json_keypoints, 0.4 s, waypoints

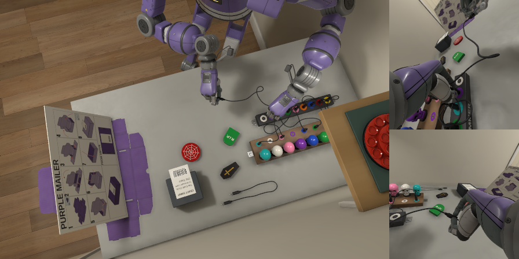R 356 155 103, 13 44 -89, 98 9 19, 0, tips 18 36 106, 19 56 108, 7 45 64, -11 43 56. L 306 382 47, 14 9 -99, -90 43 -9, 0, tips 10 -38 123, 16 -55 125, 7 -45 63, -10 -43 56. Base. Camera 746 213 1181, -22 -9 -97, -40 92 1
{"right": {"points": [340.7, 102.1, 209.3, 346.1, 154.2, 100.9, 365.7, 156.1, 104.6], "thumb": [18.2, 35.9, 106.1], "index": [18.6, 56.0, 108.0], "middle": [6.7, 44.5, 63.8], "ring": [-10.7, 43.0, 56.5]}, "left": {"points": [288.6, 372.1, 165.8, 296.8, 386.7, 46.5, 314.7, 378.0, 48.4], "thumb": [10.0, -38.2, 123.0], "index": [16.3, -55.3, 124.6], "middle": [6.8, -44.8, 62.5], "ring": [-9.8, -43.0, 55.6]}, "base": [0.0, 0.0, 0.000]}

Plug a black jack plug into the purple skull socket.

{"right": {"points": [341.0, 102.9, 209.5, 346.0, 154.7, 100.9, 366.3, 156.7, 104.8], "thumb": [18.7, 44.4, 101.6], "index": [20.5, 46.3, 102.2], "middle": [6.6, 44.5, 63.7], "ring": [-10.7, 43.0, 56.4]}, "left": {"points": [289.7, 372.5, 168.9, 296.4, 386.7, 49.5, 314.3, 378.0, 51.2], "thumb": [15.0, -33.3, 123.0], "index": [15.3, -60.7, 123.9], "middle": [6.8, -41.8, 69.7], "ring": [-9.8, -43.0, 62.7]}, "base": [0.0, -0.1, 0.000]}
